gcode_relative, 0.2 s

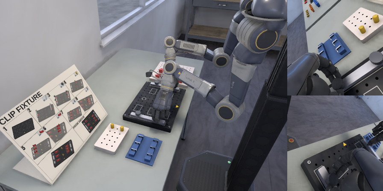R 388 -65 37, 0 0 -100, -45 89 0, 21, tips 15 29 124, 23 64 126, 6 65 124, -10 40 66, -22 39 60. L 387 235 35, 1 0 -100, -4 -100 0, 19, tips 14 -29 124, 24 -64 125, 6 -63 125, -10 -40 65, -21 -39 58. Base. Camera 196 962 709, 28 -76 -59, -94 -35 1

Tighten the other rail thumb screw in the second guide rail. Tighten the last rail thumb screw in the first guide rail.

T1 G91 G1 X-0.2 Y0.0 Z-0.3 A0.0 B0.0 C-1.9 S3.0
T1 M100 (thumb) 1.0 9.8 -3.8
T1 M100 (index) -0.1 -5.2 -1.1
T1 M100 (middle) 0.0 -4.5 -1.2
T1 M100 (ring) 0.0 0.0 -1.0
T1 M100 (little) 0.5 0.0 -1.0
T2 G91 G1 X0.3 Y0.0 Z0.3 A0.1 B0.2 C-1.8 S3.2
T2 M100 (thumb) 0.7 -4.5 -2.2
T2 M100 (index) -0.3 3.0 -1.0
T2 M100 (middle) -0.1 1.8 -1.4
T2 M100 (ring) 0.0 0.0 -1.4
T2 M100 (little) 1.0 0.0 -1.3
